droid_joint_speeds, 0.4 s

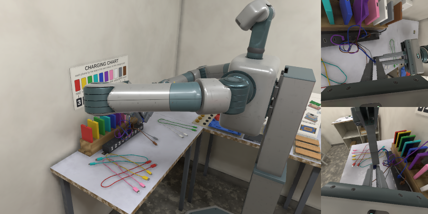R joints 68 38 -88 106 -79 35 -21, 554 34 149, 0 82 -57, 95 -17 -24, 11. L joints 89 41 -104 110 -80 45 -118, 562 57 169, 0 -56 -83, 0 -83 56, 12. Torso joints 765. Base. Camera -51 961 733, 44 -80 -41, -86 -50 6

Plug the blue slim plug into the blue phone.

[-0.01, 0.00, 0.01, 0.00, 0.01, -0.01, -0.03, 1.00, 0.00, 0.00, 0.00, 0.00, 0.00, 0.00, 0.01, 0.80, 0.000, 0.000, 0.000, 0.000]
